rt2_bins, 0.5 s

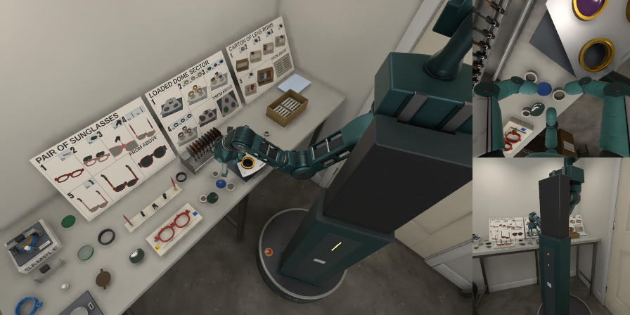R -7 470 81, 0 0 -100, -34 -94 0, 49, tips 0 -33 137, 28 16 137, -29 16 137. Base. Camera -548 277 965, 55 16 -82, 30 -95 2

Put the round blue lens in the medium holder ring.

0 98 134 93 128 128 190 171 128 128 128 128 128 128 128 128 128 128 128 128
